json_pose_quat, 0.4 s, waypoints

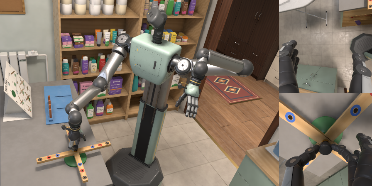R 665 -111 952, 0 0 -100, -97 -24 0, 24, tips 0 -22 144, 23 78 145, 0 19 146, -23 79 145. L 360 392 1349, 42 3 -91, -59 -75 -29, 126, tips 0 76 145, 23 -74 147, 0 -74 147, -23 -74 147. Base. Camera 1455 697 2151, -73 -39 -56, -55 82 14
{"right": {"position": [0.665, -0.111, 0.952], "rotation": [0.000, -0.787, 0.617, 0.000], "gripper": 0.024, "thumb": [0.000, -0.022, 0.144], "index": [0.023, 0.078, 0.145], "middle": [0.000, 0.019, 0.146], "ring": [-0.023, 0.079, 0.145]}, "left": {"position": [0.360, 0.392, 1.349], "rotation": [0.087, -0.916, 0.339, -0.197], "gripper": 0.126, "thumb": [0.000, 0.076, 0.145], "index": [0.023, -0.074, 0.147], "middle": [0.000, -0.074, 0.147], "ring": [-0.023, -0.074, 0.147]}, "base": [0.000, 0.000, 0.000]}

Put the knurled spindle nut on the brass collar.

{"right": {"position": [0.663, -0.109, 0.950], "rotation": [0.001, -0.455, 0.891, 0.003], "gripper": 0.009, "thumb": [0.000, -0.003, 0.136], "index": [0.023, 0.079, 0.144], "middle": [0.000, -0.012, 0.131], "ring": [-0.023, 0.080, 0.144]}, "left": {"position": [0.360, 0.392, 1.350], "rotation": [0.088, -0.915, 0.339, -0.198]}}
